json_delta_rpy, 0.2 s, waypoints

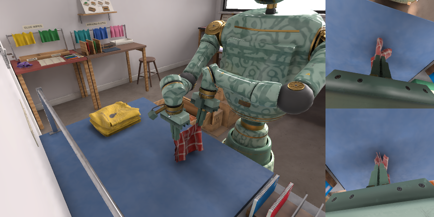R 544 -72 904, -5 1 -100, -4 -100 0, 2. L 402 -68 902, 23 -4 -97, 3 100 -3, 3. Base. Camera 971 353 1376, -57 -66 -50, -74 67 -4

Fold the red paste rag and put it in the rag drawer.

{"right": {"position": {"x": 0.6, "y": 0.2, "z": 25.6}, "rotation": {"roll": -0.3, "pitch": -0.1, "yaw": 0.2}, "grip": 0.00}, "left": {"position": {"x": -0.4, "y": 0.0, "z": 27.4}, "rotation": {"roll": 1.1, "pitch": 1.1, "yaw": 0.0}, "grip": 0.00}, "base": {"forward": -0.2, "left": 0.0, "turn_left": 0.0}}
